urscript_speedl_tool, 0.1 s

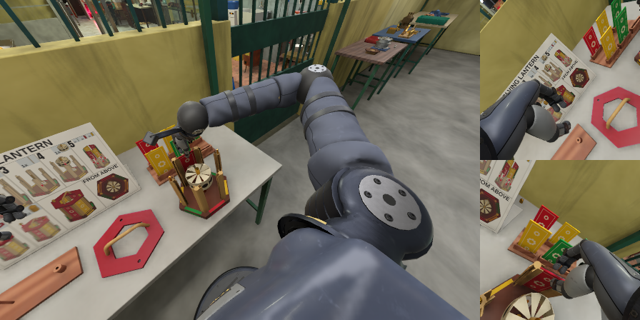R -195 406 395, -5 100 1, -63 -4 78, 15, tips 15 32 125, 23 62 125, 6 62 126, -10 41 64, -22 40 58. L -463 324 113, 1 100 0, 37 0 -93, 24, tips 15 -27 124, 23 -66 126, 6 -66 125, -10 -40 66, -22 -39 59. Base. Camera 596, 0 75 66, 100 0 0

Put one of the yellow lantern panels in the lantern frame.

speedl(in_tool([0.055, 0.073, -0.114, 0.00, 0.00, 0.00]), a=5) # right
rq_move(212) # right
set_thumb([0.000, 0.000, 0.000]) # right
set_index([0.000, 0.000, 0.000]) # right
set_middle([0.000, 0.000, 0.000]) # right
set_ring([0.000, -0.014, 0.010]) # right
set_little([-0.003, -0.001, 0.015]) # right
speedl(in_tool([0.000, 0.000, 0.000, 0.00, 0.00, 0.00]), a=5) # left
rq_move(190) # left
set_thumb([0.000, 0.000, 0.000]) # left
set_index([0.000, 0.000, 0.000]) # left
set_middle([0.000, 0.000, 0.000]) # left
set_ring([0.000, 0.000, 0.000]) # left
set_little([0.000, 0.000, 0.000]) # left
set_base([0.000, 0.000, 0.00])
